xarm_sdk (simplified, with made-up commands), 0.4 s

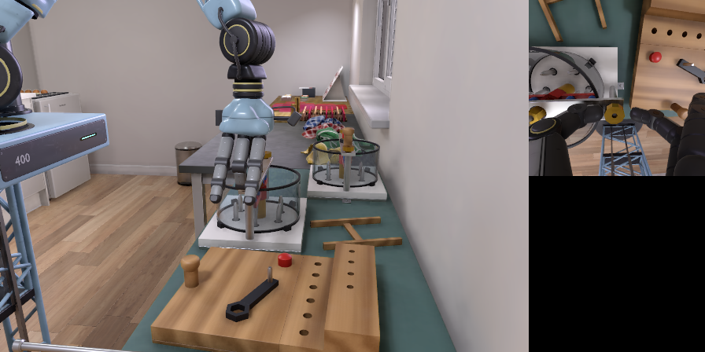R 553 92 142, 0 -7 -100, -1 -100 7, 40, tips 0 -33 158, 30 122 159, 0 31 160, -30 122 159. Camera 731 -689 406, -18 94 -29, 98 18 -1
arm.set_servo_cartesian([553.2, 92.0, 142.4, 175.9, 0.0, -0.7])
arm.set_gripper_position(222)
arm.move_thumb(0.0, -32.6, 157.9)
arm.move_index(30.3, 122.1, 159.4)
arm.move_middle(0.0, 30.5, 159.6)
arm.move_ring(-30.3, 122.2, 159.2)

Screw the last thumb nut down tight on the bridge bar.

arm.set_servo_cartesian([554.0, 93.1, 143.6, 176.1, 0.1, 45.0])
arm.set_gripper_position(223)
arm.move_thumb(0.0, -32.2, 158.1)
arm.move_index(30.3, 125.1, 156.4)
arm.move_middle(0.0, 31.3, 159.5)
arm.move_ring(-30.3, 124.4, 157.2)
